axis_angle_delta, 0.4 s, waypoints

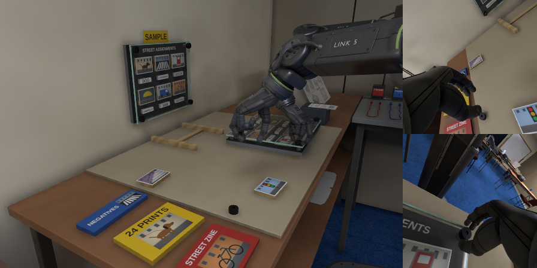R 371 4 61, 1 0 -100, -86 52 0, 26, tips 12 20 104, 20 59 105, 5 59 105, -8 34 54, -18 33 49. L 481 322 171, 0 0 -100, -100 0 0, 25, tips 12 -20 104, 20 -58 106, 5 -59 105, -8 -34 55, -18 -33 50. Base. Camera 391 951 394, 30 -90 -32, -95 -31 -2

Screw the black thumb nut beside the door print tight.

right position: 0.0 0.1 0.0; rotation: 0.00 0.01 1.00 22.7; gripper: 2.6; thumb: 0.0 0.0 0.0; index: 0.0 0.0 0.0; middle: 0.0 0.0 0.0; ring: 0.0 0.0 0.1; little: 0.0 0.0 0.1
left position: 0.0 0.1 0.0; gripper: 2.5; thumb: 0.0 0.0 0.0; middle: 0.0 0.0 0.1; little: 0.0 0.0 0.0
base: 0.0 0.0 0.0
